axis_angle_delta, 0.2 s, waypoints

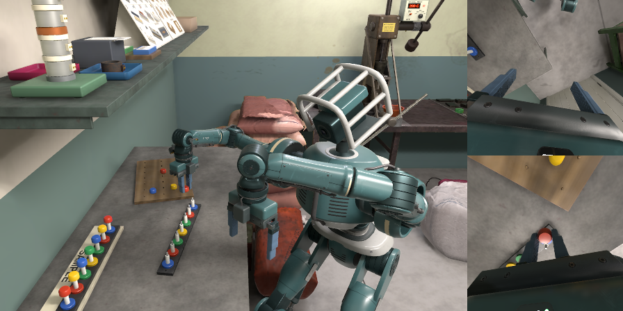R 280 -505 84, -1 -2 -100, -99 -14 1, 27. L 492 43 232, 0 0 -100, 0 100 0, 110. Base. Camera 1004 509 752, -64 -66 -40, -72 70 0

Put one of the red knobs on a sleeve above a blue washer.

right position: 0.0 3.5 0.7; rotation: 0.93 0.36 0.09 0.4; gripper: 2.2
left position: 0.0 0.0 0.0
base: 0.0 0.0 0.0
